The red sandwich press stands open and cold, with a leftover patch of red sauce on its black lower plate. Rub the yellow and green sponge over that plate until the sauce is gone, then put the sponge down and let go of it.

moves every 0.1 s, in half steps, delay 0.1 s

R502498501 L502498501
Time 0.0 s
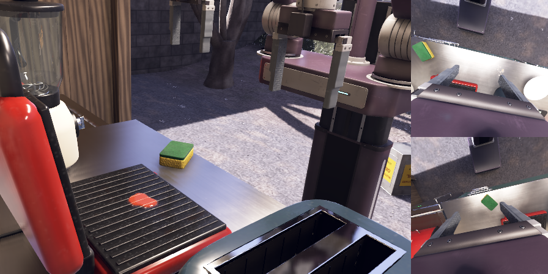C522 R493538491500600500565500424110e540456532 L547545416500600500565500424110e594460456

L492508512493508503500
L475522527484518506500
L456536545476532510500
L442548558473542515500
L432554565474548521500
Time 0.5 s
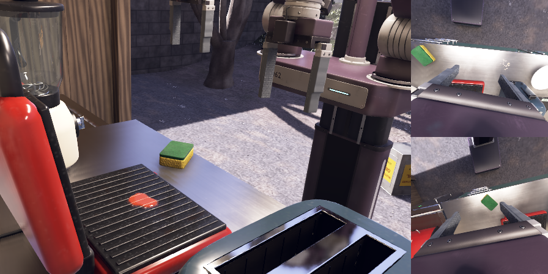C522 R493538491500600500565500424110e540456532 L540551422494599488551493414110e594459461

L428558572475550527500
L424558577482550531500
L422560580488550533500
L434550569494540530500
L455534552500526522500
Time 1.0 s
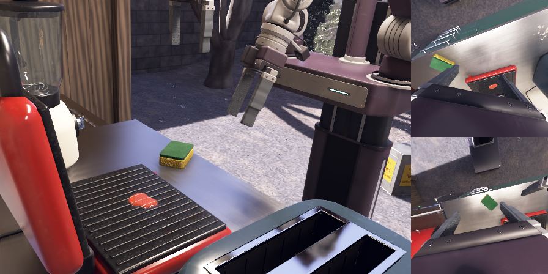C522 R493538491500600500565500424110e540456532 L521567441463591480513484402110e590459469

L472522534503516517500
L478518526503514514500
L481518528504514512500
L479518532504514512500
L479518532504514512500
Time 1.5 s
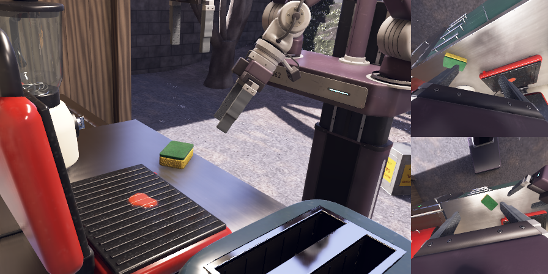C522 R493538491500600500565500424110e540456532 L513573449449585488500486401110e584463469

L465528542507518519500
L445544564513526528500
L438548574518528534500
L444542569519524532500
L457530553518518527500
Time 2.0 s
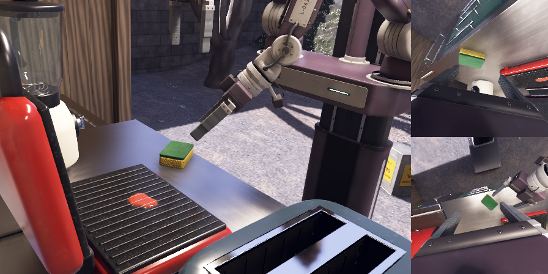C522 R493538491500600500565500424110e540456532 L500582464432573507483494402110e573473466

L470520540514514522500
L483512525510508514500
L495504511504504508500
hold
hold
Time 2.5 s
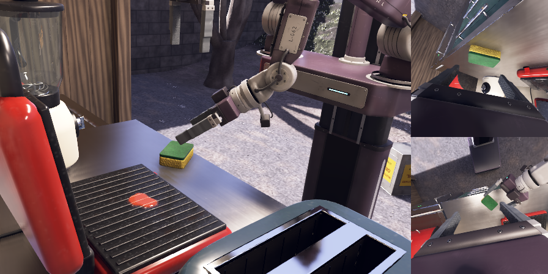C522 R493538491500600500565500424110e540456532 L494587471424562520475500403110e565484464

hold
hold
hold
hold
L503498499
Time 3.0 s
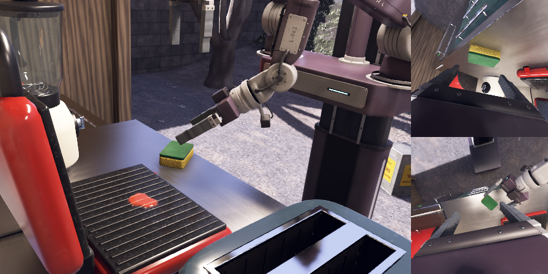C522 R493538491500600500565500424110e540456532 L494587471424562520475500403110e565484463

hold
hold
L499500502
L484516502
L471536504
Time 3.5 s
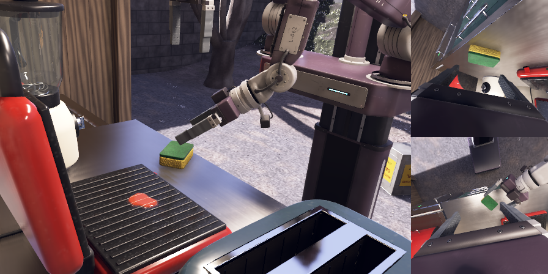C522 R493538491500600500565500424110e540456532 L494587471424561520475500403110e565484463

L472552505
L482556505500500500497
L492546504
L498530503500500500460
L502516501500500500460
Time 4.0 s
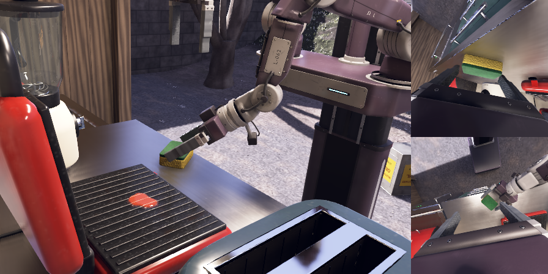C522 R493538491500600500565500424110e540456532 L488600472424562520475500403093e559496463

L503508499
L503506499500500500497
R500500500
hold
hold
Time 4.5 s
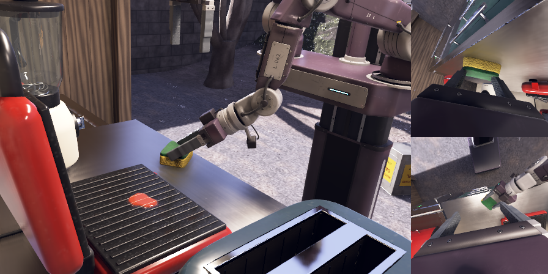C522 R493538491500600500565500424110e540456532 L488601472423561520475500403069e558498463

hold
L503468495499496497500
L506430484499490497500
L505406460500482500500
L505406431500474500500
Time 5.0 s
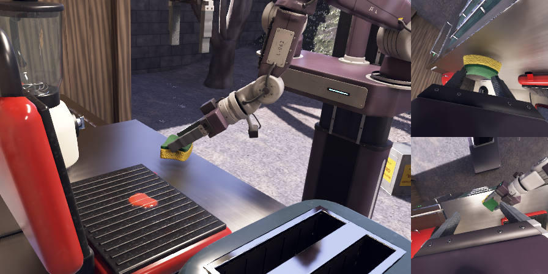C522 R493538491500600500565500424110e540456532 L488592470423562516479500402068e560492464

L502424400500468500500
L496448380500466500500
L489470370500464500500
L483482368500464500500
L480494368498464499500
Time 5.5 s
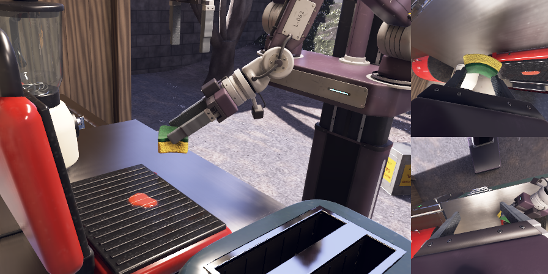C522 R493538491500600500565500424110e540456532 L486577441422562494508501400068e569480459

L480502368497464501500
L478510372499464502500
L477516376499464502500
L479522392498468499500
L481526413498474499500
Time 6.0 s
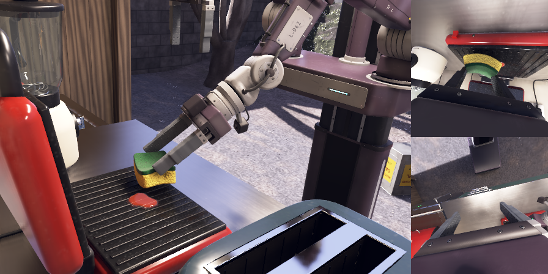C522 R493538491500600500565500424110e540456532 L480580408427562470538501408068e567489450

L487530441499480502500
L493530464499486502500
L498520484
L502510494
L502508497
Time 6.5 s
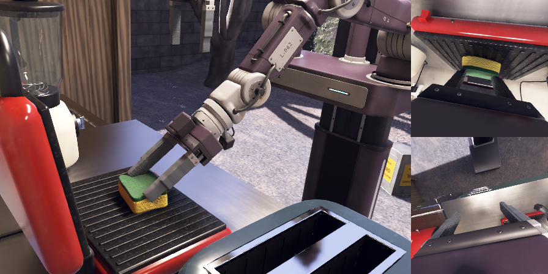C522 R493538491500600500565500424110e540456532 L477585397431561461549501413069e564500447

hold
hold
L498504506
L481504543498508499500
L469504568498512499500
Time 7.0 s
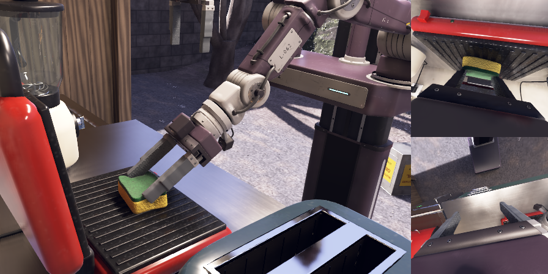C522 R493538491500600500565500424110e540456532 L476586398431561461549501413069e564500447

L500504524501504498500
L542504459501490498500
L559506412500482500500
L546506406500484500500
L499506466501496498500
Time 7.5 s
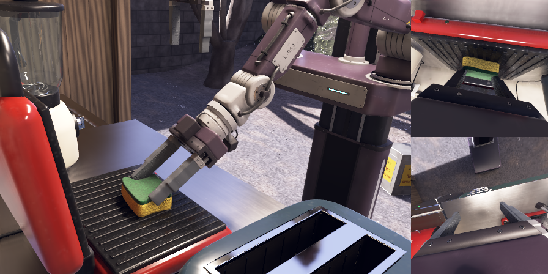C522 R493538492500600500564500424110e540456532 L481586393433561458553500415069e565499446

L456506540501510498500
L443504592498518499500
L461504601498518499500
L507504541501504498500
L549504463503490499500
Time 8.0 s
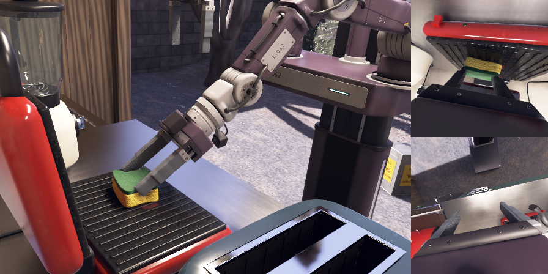C522 R493538491500600500565500424110e540456532 L473586403430561463546500411069e562501449

L562506411503484499500
L547506404501484498500
L499506466501496498500
L455506542498510499500
L442504594498518499500
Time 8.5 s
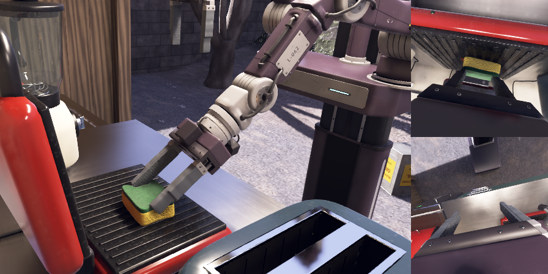C522 R493538491500600500565500424110e540456532 L479586391433561459553501415069e565501444

L461506601499518497500
L508504539501504498500
L549504463501490498500
L562506411503484499500
L548506407502484501500
